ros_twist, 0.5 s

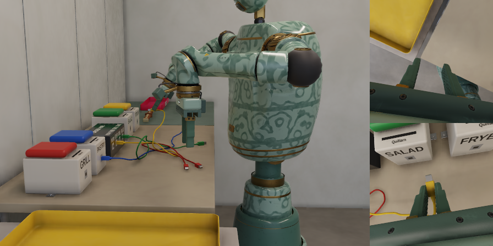R 357 -569 136, 51 -9 -85, -18 -98 -1, 15. L 394 378 184, 1 0 -100, -1 -100 0, 42. Base. Camera 631 1486 443, -20 -96 -18, -98 20 0

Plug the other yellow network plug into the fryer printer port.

right_twist: {linear: {x: 0.012, y: -0.213, z: -0.112}, angular: {x: 0.02, y: 0.03, z: -0.15}}
right_gripper: {position: 0.000}
left_twist: {linear: {x: 0.000, y: 0.000, z: 0.000}, angular: {x: 0.00, y: 0.00, z: 0.00}}
left_gripper: {position: 0.042}
cmd_vel: {linear: {x: 0.000, y: 0.000}, angular: {z: 0.000}}
